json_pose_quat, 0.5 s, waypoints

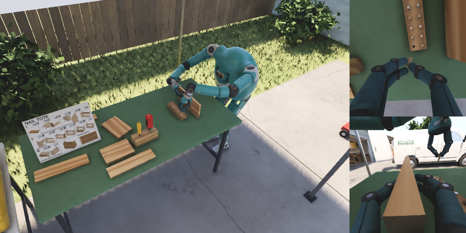R 500 -52 102, -1 100 -1, 100 1 0, 28, tips 0 -23 146, 12 22 147, -12 22 147. L 651 139 145, 8 -17 -98, -97 20 -11, 0, tips 0 10 145, 12 -8 147, -12 -6 145. Base. Camera 1509 1234 1359, -43 -60 -68, -84 54 5
{"right": {"position": [0.500, -0.052, 0.102], "rotation": [0.499, -0.500, -0.504, -0.496], "gripper": 0.028, "thumb": [0.000, -0.023, 0.146], "index": [0.012, 0.022, 0.147], "middle": [-0.012, 0.022, 0.147]}, "left": {"position": [0.651, 0.139, 0.145], "rotation": [0.024, 0.625, -0.775, 0.092], "gripper": 0.000, "thumb": [0.000, 0.010, 0.145], "index": [0.012, -0.008, 0.147], "middle": [-0.012, -0.006, 0.145]}, "base": [0.000, 0.000, 0.000]}

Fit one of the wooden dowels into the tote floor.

{"right": {"index": [0.012, 0.022, 0.146], "middle": [-0.012, 0.023, 0.147]}, "left": {"position": [0.619, 0.176, 0.161], "rotation": [0.176, 0.665, -0.664, 0.292], "thumb": [0.000, 0.008, 0.144], "index": [0.012, -0.004, 0.145]}}
